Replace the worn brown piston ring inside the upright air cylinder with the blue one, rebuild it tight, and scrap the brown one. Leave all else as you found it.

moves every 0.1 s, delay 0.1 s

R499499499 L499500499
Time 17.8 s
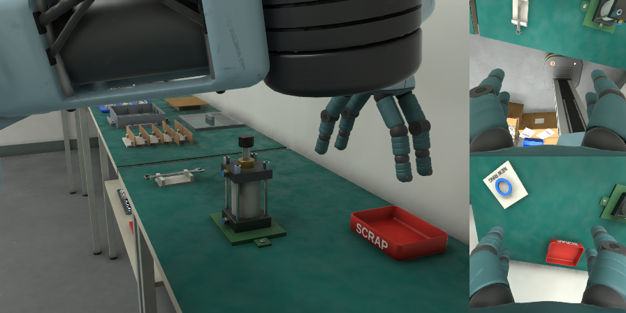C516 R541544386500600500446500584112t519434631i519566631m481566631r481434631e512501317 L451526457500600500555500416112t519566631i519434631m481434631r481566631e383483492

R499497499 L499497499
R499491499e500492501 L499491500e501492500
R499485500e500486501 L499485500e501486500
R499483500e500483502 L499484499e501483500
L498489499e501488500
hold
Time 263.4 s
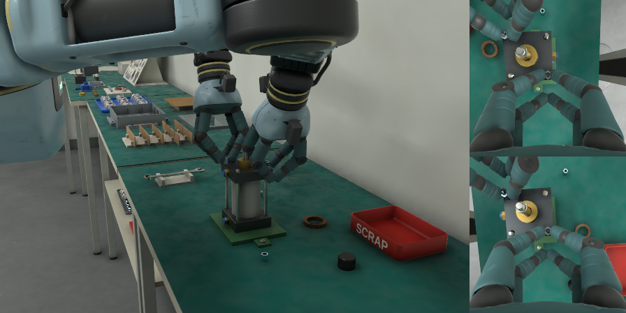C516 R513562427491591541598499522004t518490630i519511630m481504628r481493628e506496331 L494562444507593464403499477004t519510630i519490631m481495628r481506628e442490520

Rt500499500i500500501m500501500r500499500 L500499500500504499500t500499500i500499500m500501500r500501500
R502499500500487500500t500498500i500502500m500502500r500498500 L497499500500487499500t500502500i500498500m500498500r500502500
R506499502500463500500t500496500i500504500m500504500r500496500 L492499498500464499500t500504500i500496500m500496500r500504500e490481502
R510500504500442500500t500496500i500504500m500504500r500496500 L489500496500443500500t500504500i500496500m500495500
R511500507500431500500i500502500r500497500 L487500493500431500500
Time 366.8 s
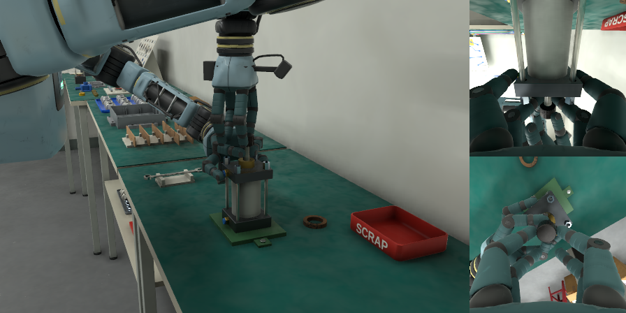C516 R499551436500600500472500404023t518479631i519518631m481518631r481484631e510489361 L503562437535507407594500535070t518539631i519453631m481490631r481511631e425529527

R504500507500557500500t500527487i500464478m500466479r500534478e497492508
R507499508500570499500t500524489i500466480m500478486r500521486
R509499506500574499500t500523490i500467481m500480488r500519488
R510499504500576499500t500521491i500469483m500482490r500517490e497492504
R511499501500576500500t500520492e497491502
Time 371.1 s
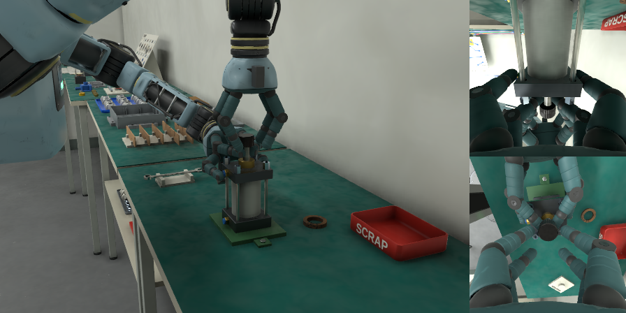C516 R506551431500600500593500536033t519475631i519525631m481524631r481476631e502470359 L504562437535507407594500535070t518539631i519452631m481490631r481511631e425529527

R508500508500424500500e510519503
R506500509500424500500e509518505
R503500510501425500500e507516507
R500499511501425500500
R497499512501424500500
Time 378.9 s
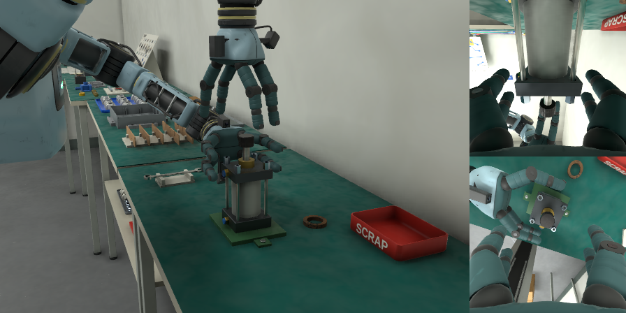C516 R500540432500600500569500427112t519436632i519564632m481564632r481436632e493459360 L503562437535507407594500535102t518559631i519441631m481441631r481559631e425529527

hold
R502500499500496500500t500512500i500489499m500488500r500512500 L498500502
R506500500500490500500 L496500507
R514500501500478500500t500511500i500490500m500489500r500511500e508509501 L493499515
R522501503500465500500t500510499i500490499m500489499r500510499e513515501 L490499525
R529502504500454500500t500511498i500489499m500489499r500511499e516520502 L487496534504502501500
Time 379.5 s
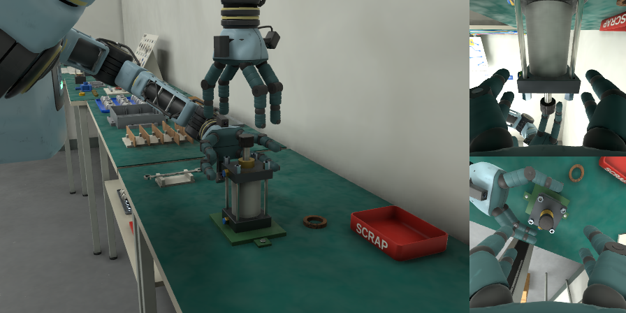C516 R502540432500600500576500435093t519446631i519555631m481555631r481446631e495460360 L502562439535507407593500536102t518559631i519441631m481441631r481559631e423528528

R533502505500447500500t500511493i500489496m500489494r500511494e518524502 L485492540510506503500
R536502505500443500500t500515485i500487488m500487487r500513487e517525503 L485484543520511505500
R537502504501441500500t500515484i500483483m500484483r500516483e516525504 L485476545530515507500
R538503504501440500500t500512486i500486484m500486485r500514485e514524506 L485471544537520506500t500507500i500493500m500493500r500507500
R538503504501440500500t500505495i500490489m500491490r500509490 L486470542541524503500
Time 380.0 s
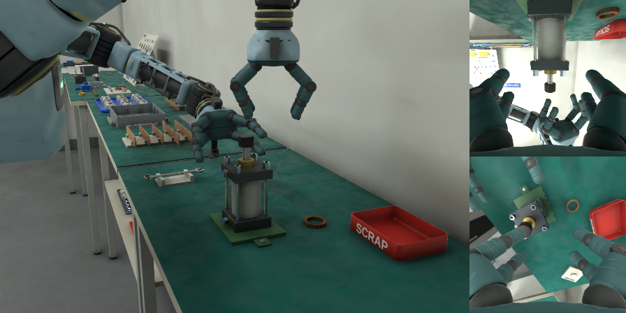C516 R516541435499600500600501503053t519467618i519537622m481536621r481464621e501470361 L496559455526525407597498526102t518559631i519441631m481441631r481559631e417515533

R537504504500442499500t500503497i500496495 L487472536541529496500e516452495
R535507504500444499500t500501500i500499500m500499500r500500499 L488474528539535489500
R530516503500452499500t500504498i500495499m500495499r500505499 L488475521537540485500
R522529502501462500500t500499500i500500499m500499500r500501500 L488476517535543482500
R514545501501475499500t500503498i500495497m500495497r500506497e508524509 L487476515535544481500
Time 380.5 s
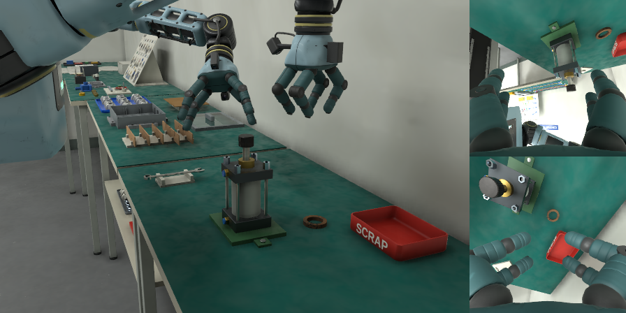C516 R531544437499600499566501575037t519474611i519527612m481526612r481473612e506480365 L490548470496572430597487481112t518566631i519434631m481434631r481566631e421497532

R507558500t500499500i500502500m500502500r500499500e507525508 L486477514534545480500
R502565499i500501500m500502500r500498500e507528509 L486477514533545480500
R499566499i500502500e506530509 L486478513532544481500
R498561499m500501500e505530509 L488481511529538483500
R498553499e503526508 L491485508523530487500
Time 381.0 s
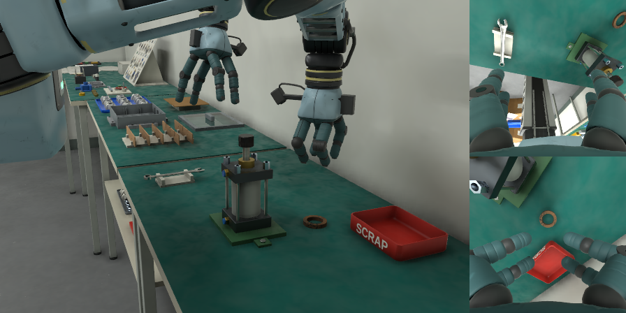C516 R536567437500600500548501588036t519474611i519526611m481526611r481474611e509491368 L485540477491597477561487422112t518566631i519434631m481434631r481566631e424485529

R498542499 L494490505515519492500
R499530499 L496494503508510496500
R499518499
L499499500
R499503499500500500500
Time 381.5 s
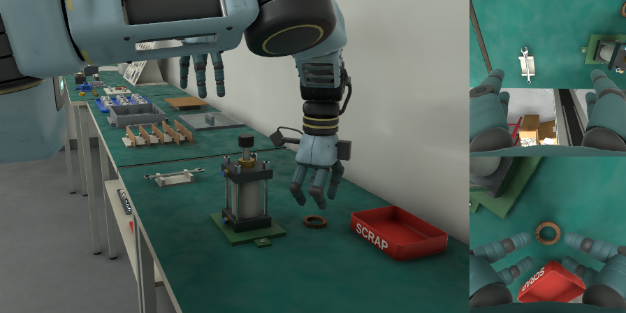C516 R535584437500600500548500587036t519474611i519526611m481526611r481474611e510499371 L483536481500600500536500407112t518566631i519434631m481434631r481566631e422481528

hold
hold
hold
R499503499
R499507499
R499514500
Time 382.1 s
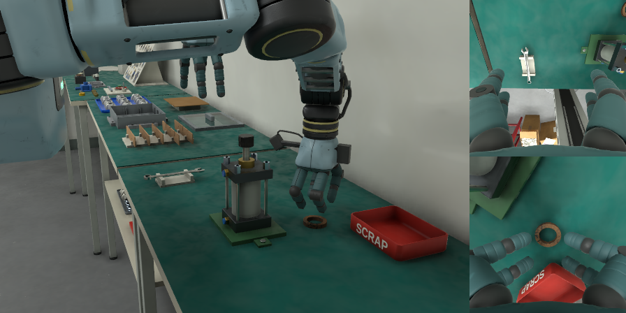C516 R535585437500600500548500587036t519474611i519526611m481526611r481474611e510500371 L483536481500600500536500407112t518566631i519434631m481434631r481566631e422481527

R499518500
R499520500
R499517499
R498513499
R499508499
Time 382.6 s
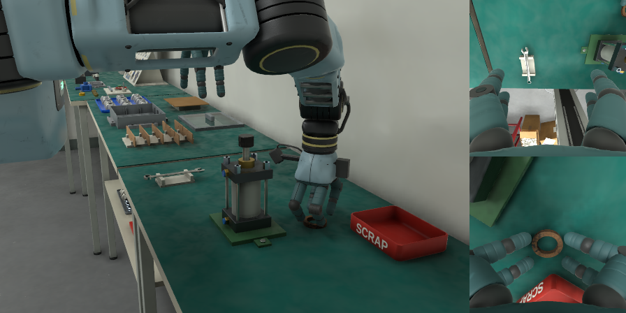C516 R535592437499600500548501587036t519474611i519526611m481526611r481474611e510504373 L483536481500600500536500407112t518566631i519434631m481434631r481566631e422481527

R499505499
hold
hold
Rt500503498i500497498m500497498r500503498
hold
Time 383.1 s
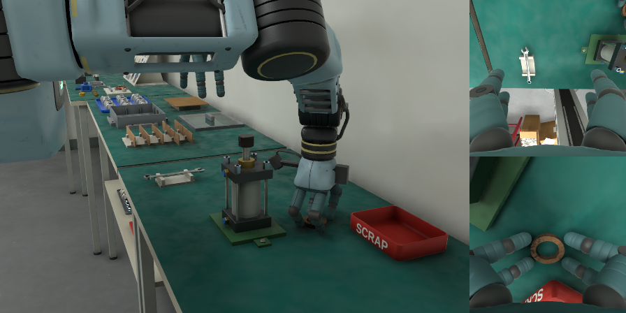C516 R535594437500600500548500588036t519474611i519526611m481526611r481474611e510505373 L483536481500600500536500407112t518566631i519434631m481434631r481566631e422481528

Ri500496499m500497499r500503499
Rt500505500i500495500m500495500r500504500
R499499499t500505500i500495500m500495500r500505500
Rt500505500i500495500m500495500r500505500
Rt500501500i500499500m500499500r500501500
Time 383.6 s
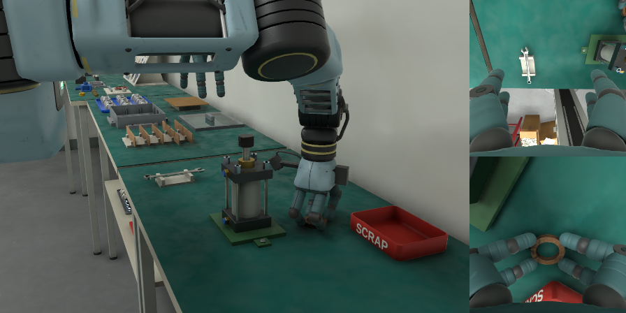C516 R535594437500600500548500587025t519480609i519521609m481521609r481479610e510506373 L483536481500600500536500407112t518566631i519434631m481434631r481566631e422481527

Rt500501499i500497498m500497498r500502498
Rt500503497i500495496m500494496r500505496
hold
Rt500503498m500495497
Ri500496498m500496498r500504498
hold
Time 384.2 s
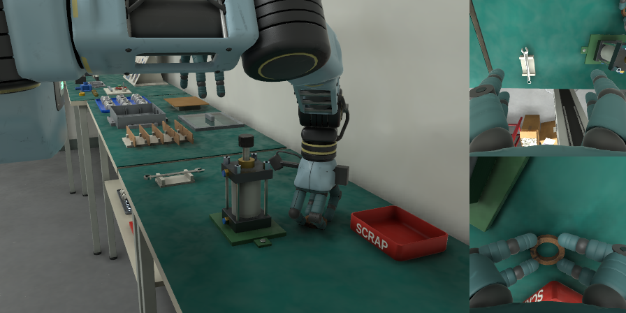C516 R535594437500600500548500587022t519481608i519519608m481519608r481480608e510506373 L483536481500600500536500407112t518566631i519434631m481434631r481566631e422481527

hold
R499498499
R499496499
R499492499
R499488499e500492501
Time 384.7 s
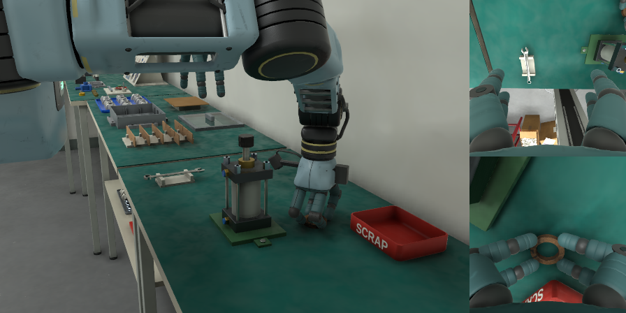C516 R535593437500600500548500587021t519481608i519519608m481519608r481481608e510505373 L483536481500600500536500407112t518566631i519434631m481434631r481566631e422481528

R500482499
R501476499
R505471497500496500500
R511469493500490500500
R524472487500480500500
